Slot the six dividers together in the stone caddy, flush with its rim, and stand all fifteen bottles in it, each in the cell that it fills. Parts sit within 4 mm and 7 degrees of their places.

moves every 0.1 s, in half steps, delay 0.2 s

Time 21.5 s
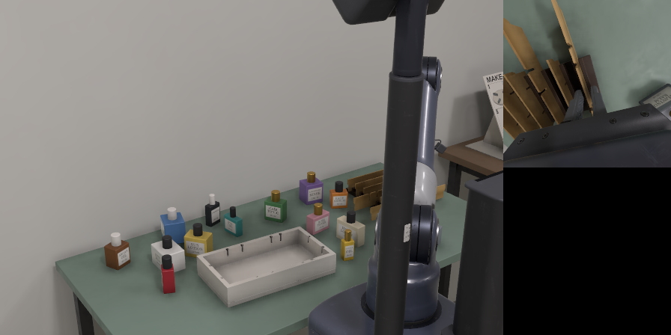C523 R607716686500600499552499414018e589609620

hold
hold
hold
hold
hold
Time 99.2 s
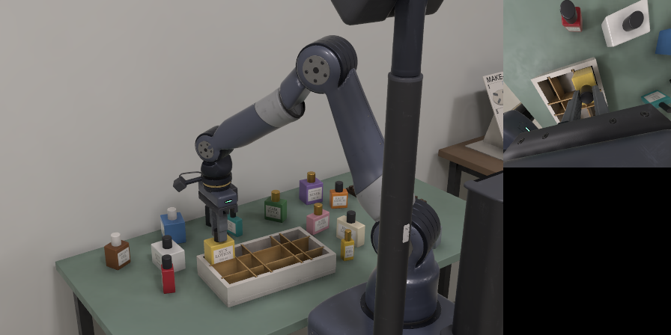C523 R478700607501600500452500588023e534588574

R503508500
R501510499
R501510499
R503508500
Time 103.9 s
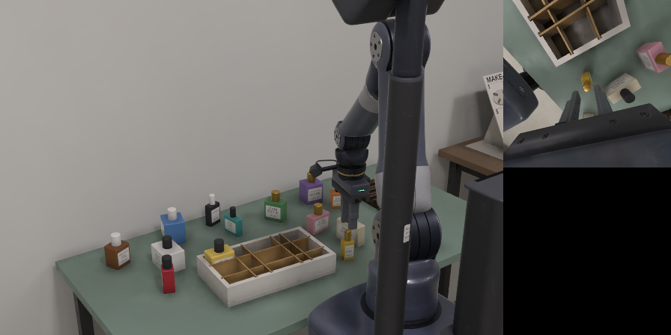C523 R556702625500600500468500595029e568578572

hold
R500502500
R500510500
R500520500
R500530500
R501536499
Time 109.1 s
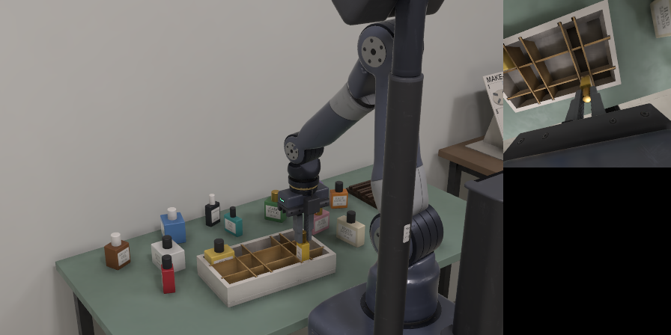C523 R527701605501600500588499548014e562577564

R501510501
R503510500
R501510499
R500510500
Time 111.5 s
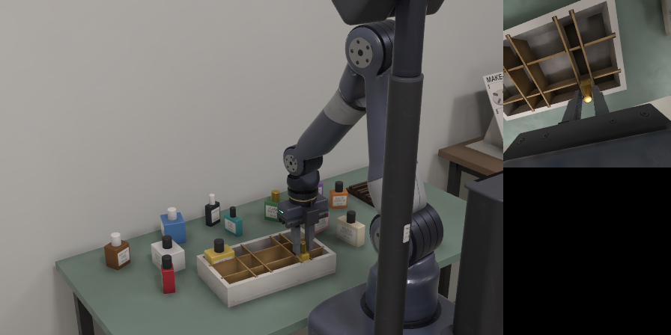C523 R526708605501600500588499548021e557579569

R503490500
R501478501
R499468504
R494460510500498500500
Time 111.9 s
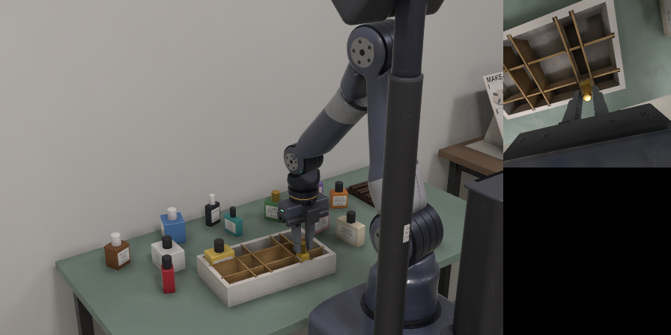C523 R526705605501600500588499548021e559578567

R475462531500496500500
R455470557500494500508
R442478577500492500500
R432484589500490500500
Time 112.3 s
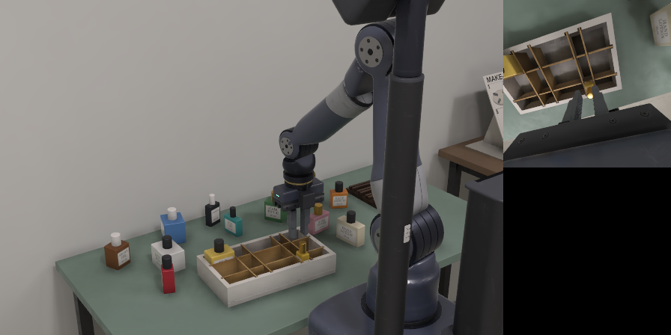C523 R521697612501600500586499551027e559578567

R429492592500490500500
R429498592500492500500
R428502594500490500500
R429506592501490501500
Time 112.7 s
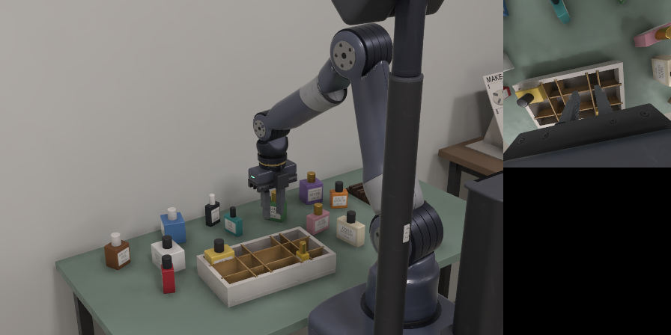C523 R506695633501600500582499557029e548585581

R432510589501490501500
R436514585500492500500
R445520571500494500500
R458524556501494501500
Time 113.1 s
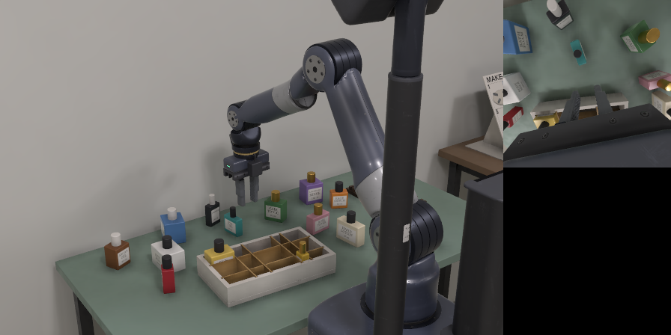C523 R491697653501600499578499563029e536596596

R475520534
R488516516501498501500
R496510504
hold
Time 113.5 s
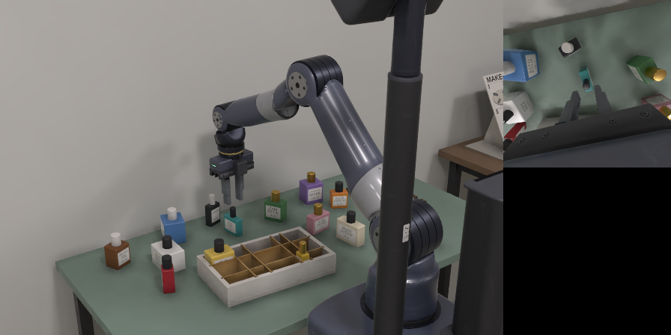C523 R485702662501600500576499565029e531605603

hold
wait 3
R504496498
hold
hold
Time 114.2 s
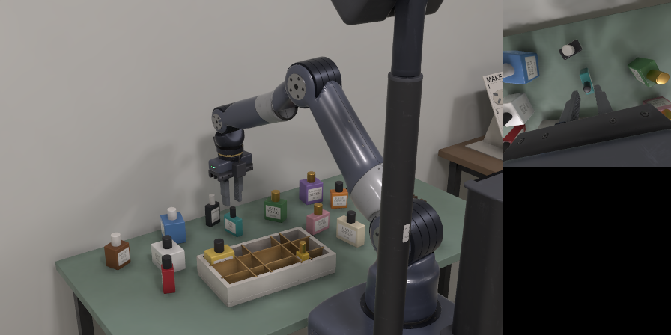C523 R485703662501600500576499565029e531605603

hold
R503508500
R504520498
R504530498
R501534499
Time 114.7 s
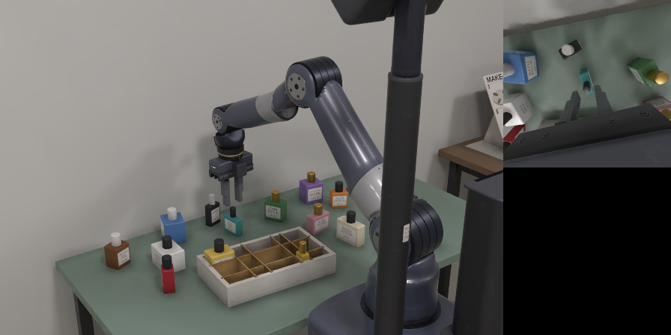C523 R485704662501600500576499565029e530605603

R501530499
R501520499
hold
R503500500
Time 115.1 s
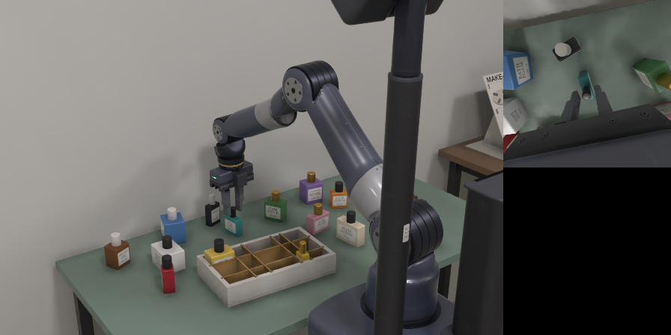C523 R485711661501600500576499565029e529608605

R503498500499498501471
hold
R501498499500500500500
hold
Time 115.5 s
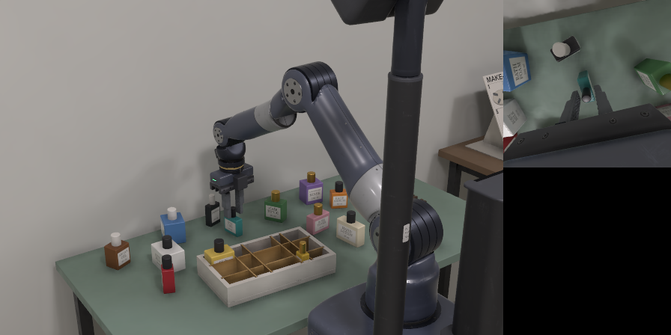C523 R485712662501600499575500566024e529608605

hold
hold
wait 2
R503482500
R507462495
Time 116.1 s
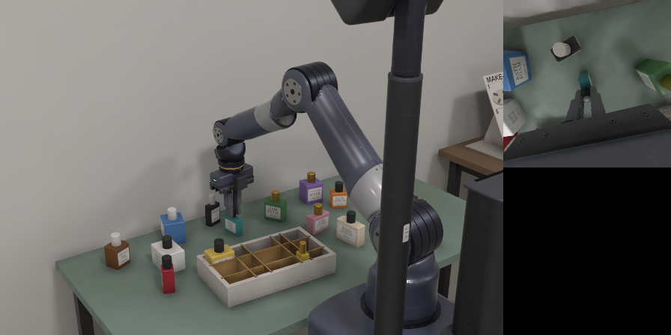C523 R485712662501600499576500566015e529608605

R523442475501504501500
R542430449500508500500
R562434427500510500500
R574450413499510499500
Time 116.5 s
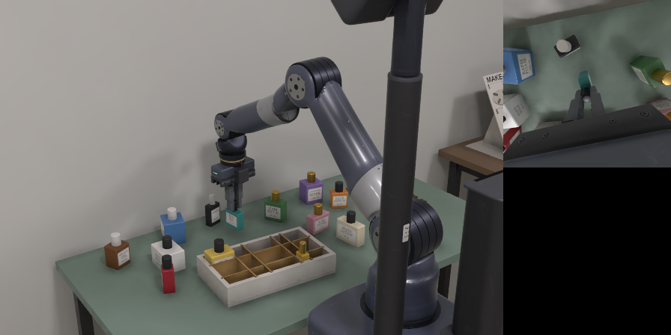C523 R488703658500600500577500564015e535599598

R580466403499512499500
R584476398499514499500
R583488403499512499500
R581496406499512499500
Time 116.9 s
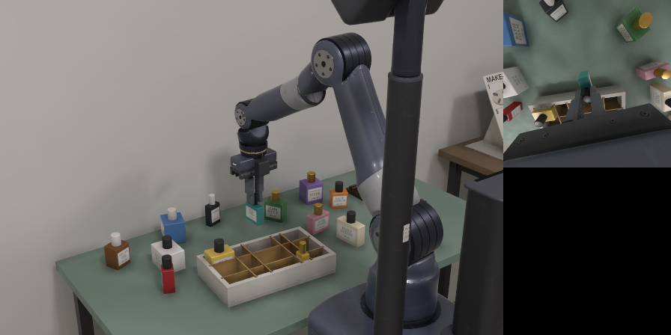C523 R506692635500600500583500556015e548585581

R567506421499512499500
R551514439499508499500
R532518461
R513518485
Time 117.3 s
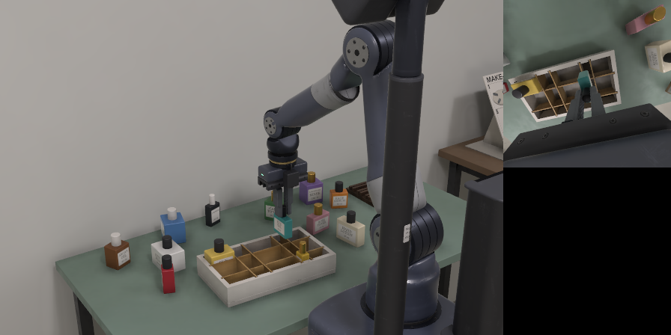C523 R520694617501600500587499549015e559579569

R503512497500502500500
hold
hold
hold
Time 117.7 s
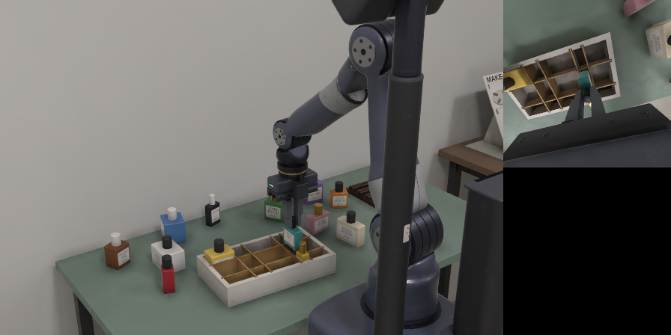C523 R521696615501600499588499548015e559579569

hold
R501500501
hold
hold
R500500500
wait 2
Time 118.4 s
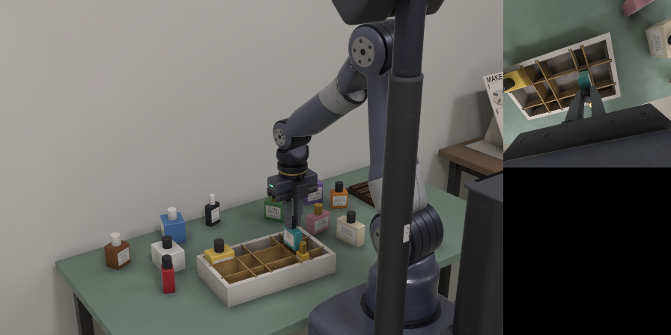C523 R521696616501600499588499548015e559579569

R501502501
R500506500
R501510499
R501510499
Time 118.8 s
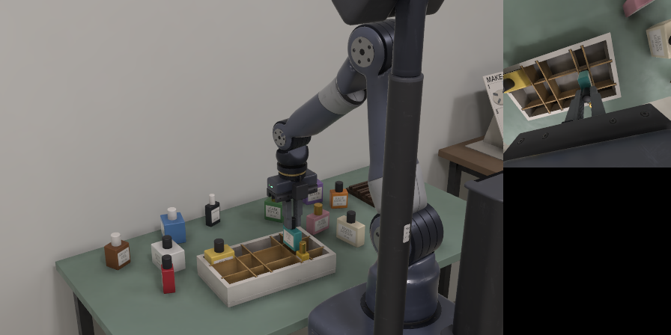C523 R521697616501600499588499548015e558579569

R503510500
R501510501
R500510500
R500510500
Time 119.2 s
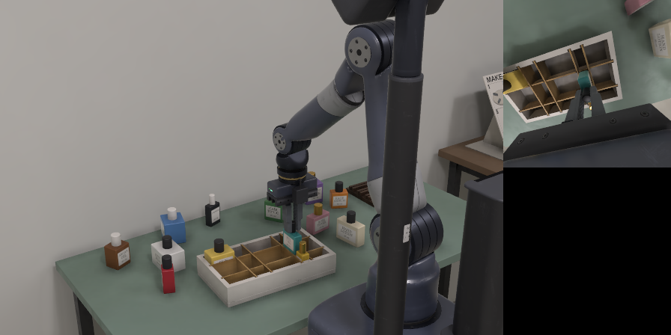C523 R521700616501600499588499548015e557579571

R501510499
R503510500
R501510501
R500510500
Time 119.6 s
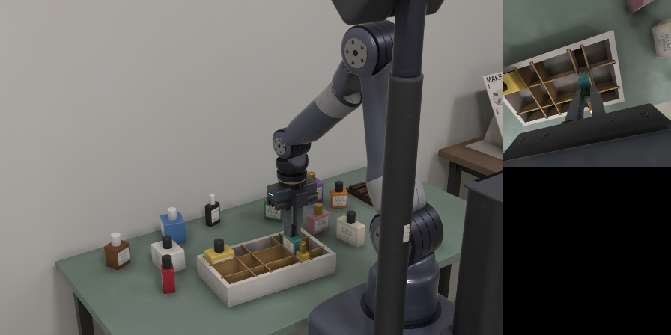C523 R521703616501600500588499548015e556580572

R501510499
R503510500
R503510500
R501510499
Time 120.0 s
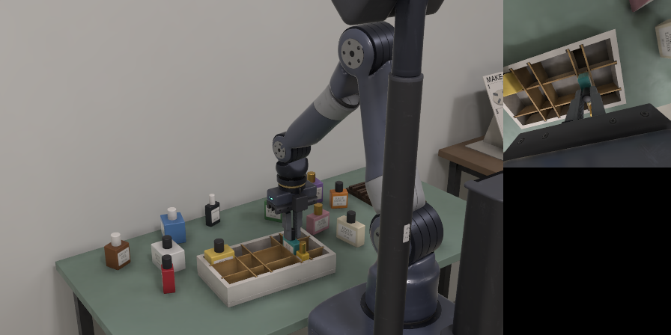C523 R521705616501600499588499548015e554581574

R500510500
R500510500
R501510501
R503508500
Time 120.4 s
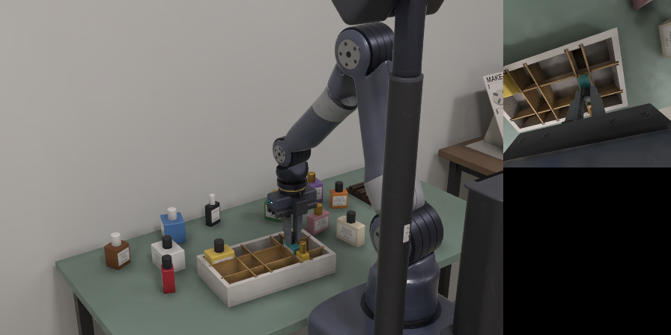C523 R521708616501600499588499548015e553582576

R501506499
R500502500
hold
hold
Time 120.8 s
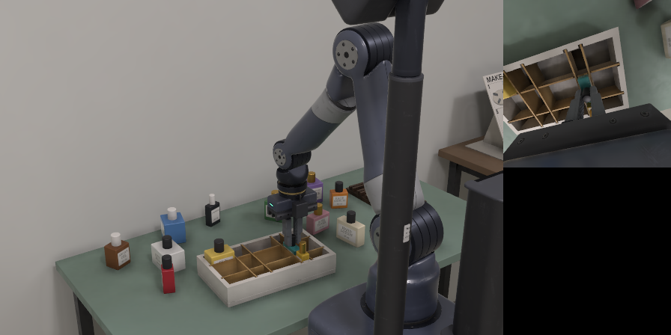C523 R521708616501600499588499548015e552582576

R500500500
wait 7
R501500499500500500510
R501500499500500500507
R501498501
R501490501
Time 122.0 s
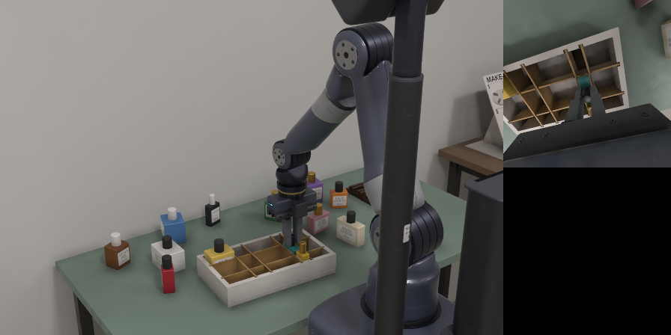C523 R521708615501600499588499548023e552582576

R501478499
R496466496
R486460495
R461464487499504501500
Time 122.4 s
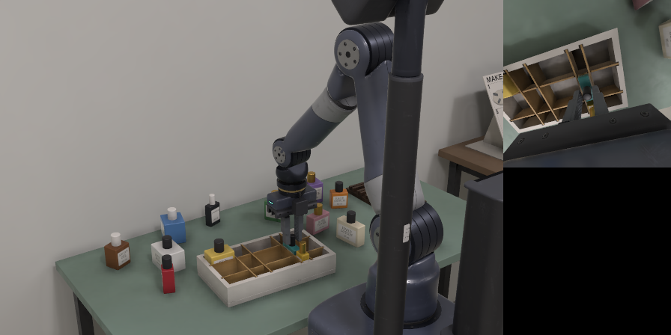C523 R521705615501600500588499548022e554581573

R429472477499510501515
R405478469500514500500
R390484464500514500500
R386490463500514500500
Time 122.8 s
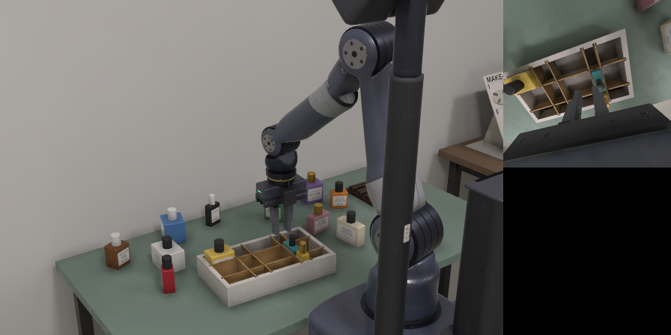C523 R509698612501600499590500544030e551581570

R386494463499514501500
R387496464499514501500
R386500463499516501500
R386504463500516503500
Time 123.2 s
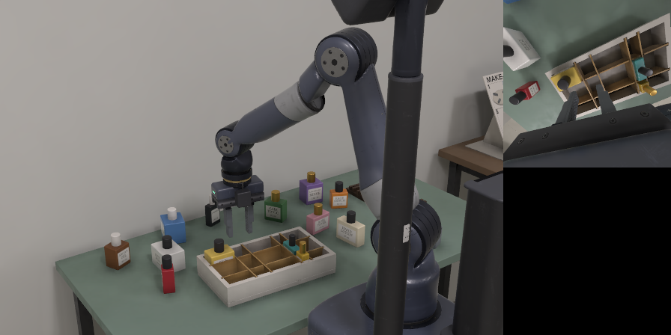C523 R483696605501600499594499534037e538585571

R390506464501514501500
R406510470500512500500
R425514476499510501500
R449514485500506503500
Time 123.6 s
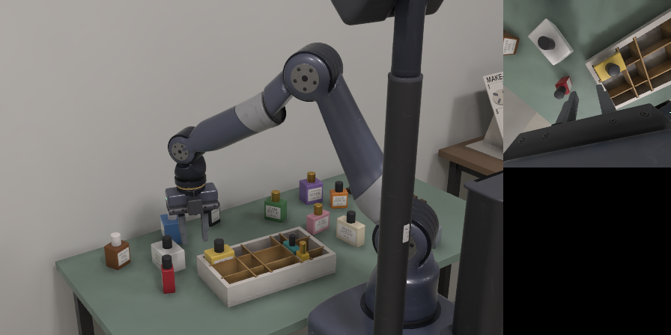C523 R458697597502600500597498523037e522594570

R474512490500504503500
R490508496
hold
hold
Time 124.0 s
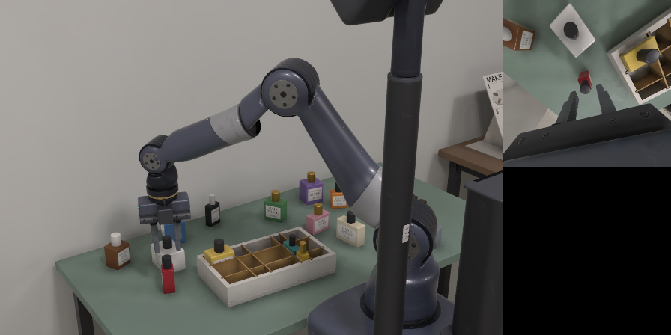C523 R448700594501600500598499519037e517598570

hold
R503498500
hold
R504496498
hold
R503498500
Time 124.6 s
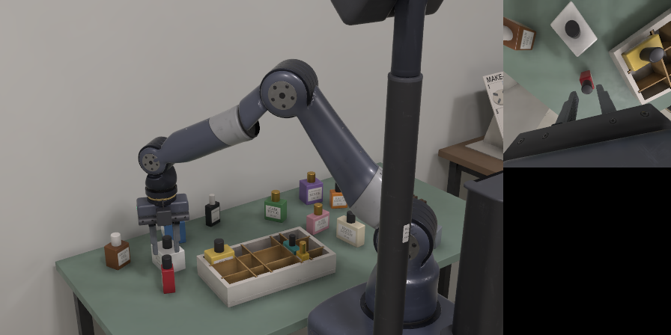C523 R448700594500600500598500519037e517598570

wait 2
R503508500
R503520500
R501530501
R501534501
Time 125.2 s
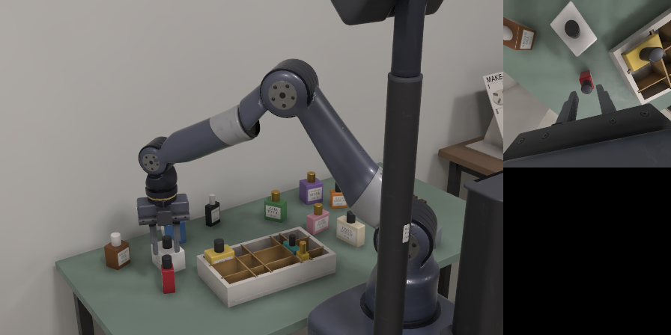C523 R448701594500600500598500519037e516598570

R503528500
R501518499
R501510499
hold
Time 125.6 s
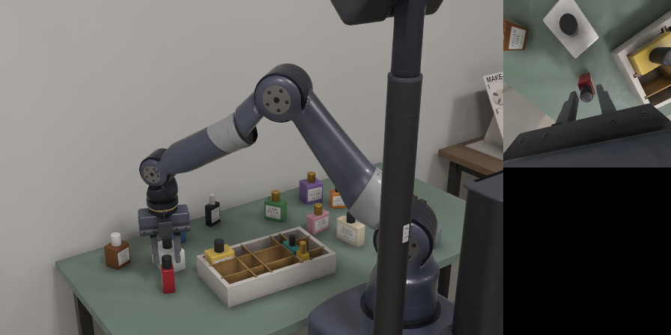C523 R448709594501600500598499519037e513601571

hold
R501498501500500500463
hold
R503498500
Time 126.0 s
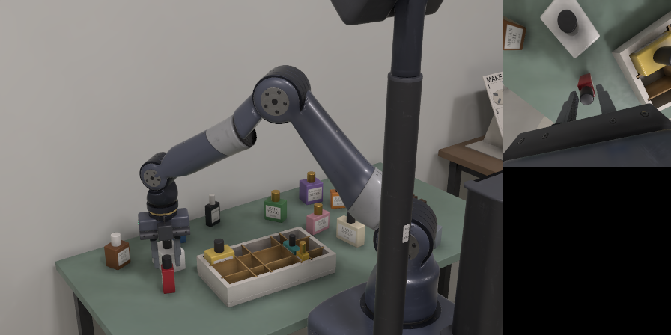C523 R448709594501600500598500519036e513601571

hold
hold
hold
R503482500
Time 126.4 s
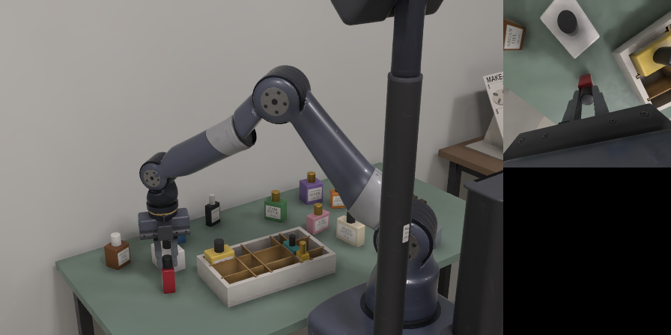C523 R448709594501600500598499519022e513601571

R506462500500504500500
R527438500500516500500
R551422500500532500500
R575428497500548500500
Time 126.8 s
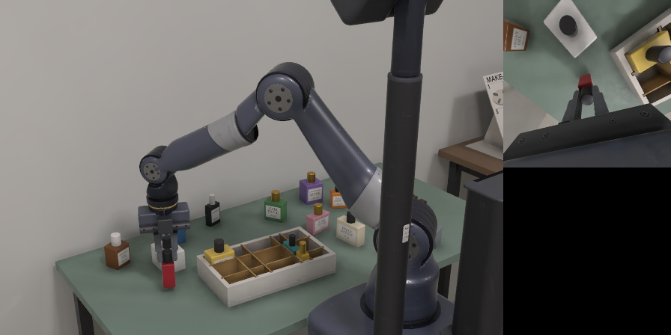C523 R450702594501600500599499513022e518597570

R589442496500558500500
R596460497500562500500
R595472498500564500500
R593482497499564499500
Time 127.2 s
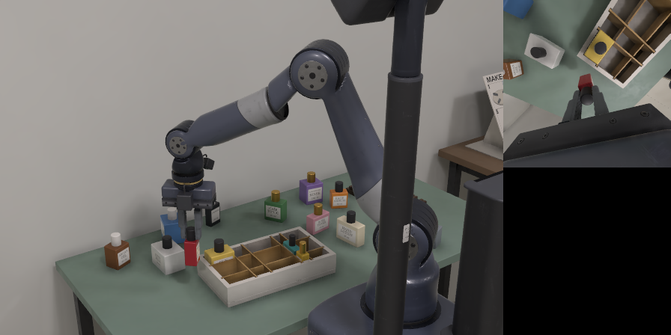C523 R468689593500600500596500472022e535585566

R596488497499562499500
R595496498501562499500
R589504499501558499500
R576518498500550500500
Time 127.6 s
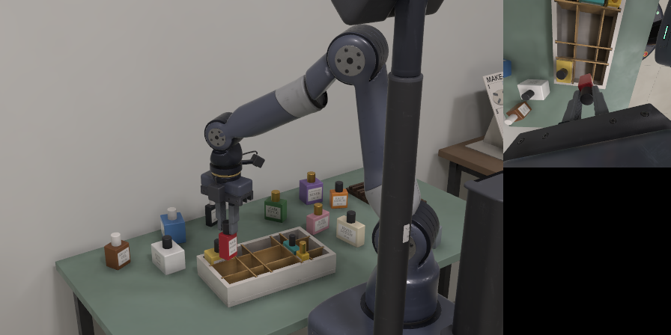C523 R488686592500600500572500431022e551579562

R558528498500538500500
R534530498499522499500
R514524499499508499500
R504512501
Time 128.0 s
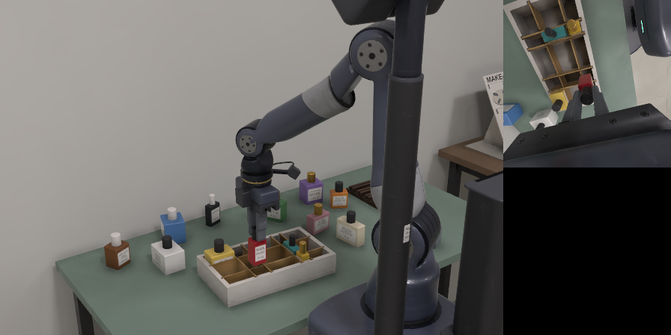C523 R501692591500600499549499413022e557578560

R501502501
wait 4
R500500500
R500502500
hold
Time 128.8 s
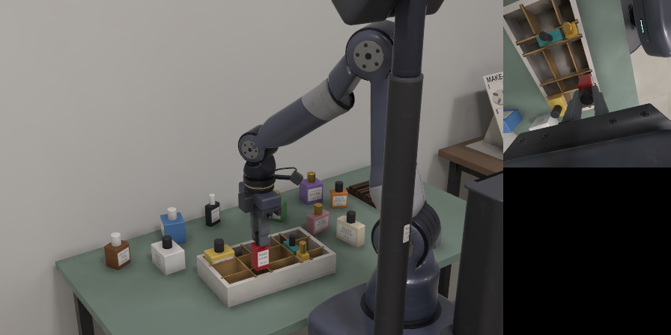C523 R501693591500600499549499413022e556578561

hold
R501498501
hold
R501500501
R503506500500502500500
R503510500
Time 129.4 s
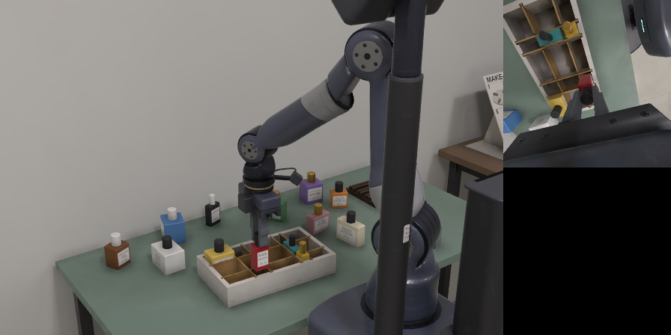C523 R501694591500600499549499413022e556578561

R503510500
R503510500
R501510501
R500510500
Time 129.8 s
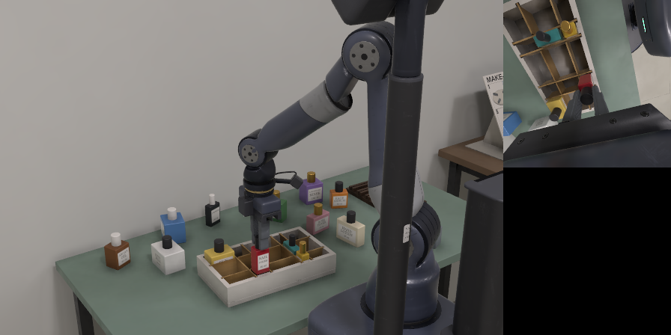C523 R501696591500600499548499412022e554578562

R500510500
R503510500
R501510501
R501510501
